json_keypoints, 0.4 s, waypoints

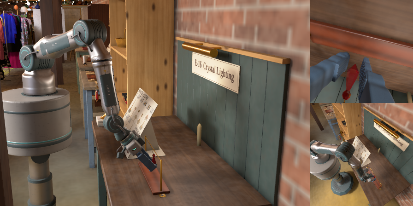R 379 -532 61, 59 -24 -77, 34 94 -3, 25. Base. Camera -264 -1781 681, 45 86 -24, 89 -46 0
{"arm": {"points": [308.3, -502.6, 153.0, 371.5, -552.7, 61.4, 386.9, -510.7, 59.9]}, "base": [0.0, 0.0, 0.000]}

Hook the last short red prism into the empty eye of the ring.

{"arm": {"points": [316.2, -507.7, 151.6, 382.0, -550.6, 59.6, 392.2, -522.7, 58.7]}}
